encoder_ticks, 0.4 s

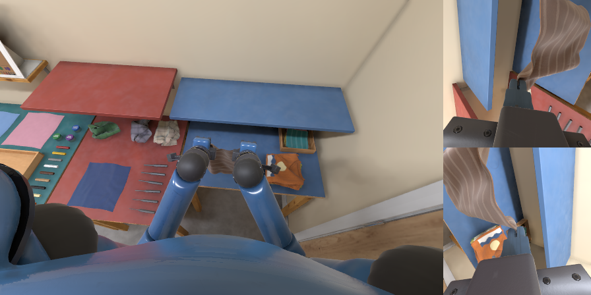R joints -40 -5 134 -29 -90 -59, 458 -44 1163, 73 -3 -68, 68 -3 73, 2. L joints -27 -10 139 -19 -85 -71, 458 103 1163, 73 -1 -68, -68 2 -73, 2. Torso joints 844. Base. Camera 98 7 1755, 51 6 -86, 11 -99 0
1597,1996,3568,1715,1024,1378,2,1740,1929,3634,1835,1077,1244,2,844,0,0,2048

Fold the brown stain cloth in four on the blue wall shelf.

1622,2035,3583,1732,992,1333,0,1756,1972,3647,1848,1039,1215,0,844,0,0,2048
